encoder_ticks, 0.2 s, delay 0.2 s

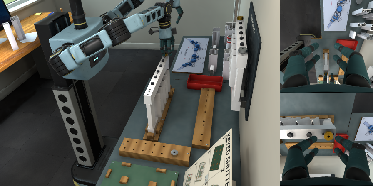R joints 115 -14 -100 58 -66 88 160, 458 134 269, 8 0 -100, 0 100 0, 44, tips 19 -30 131, 19 30 131, -19 30 131, -19 -30 131. L joints 132 68 -107 93 -73 111 26, 438 385 350, 1 0 -100, 100 1 1, 36, tips 18 26 131, 19 -26 131, -19 -26 131, -19 26 131. Torso joints 656. Base. Camera 733 -1052 834, -30 77 -56, 95 30 -10
3356,1894,909,2711,1302,3051,3863,44,19,-30,131,19,30,131,-19,30,131,-19,-30,131,3555,2822,830,3106,1216,3313,2346,36,18,26,131,19,-26,131,-19,-26,131,-19,26,131,656,0,0,2048

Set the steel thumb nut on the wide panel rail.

3403,2070,892,2839,1319,3076,3996,44,19,-30,131,19,30,132,-19,30,131,-19,-30,131,3555,2822,830,3105,1216,3313,2346,36,18,26,131,19,-26,131,-19,-27,130,-19,26,130,656,0,0,2048
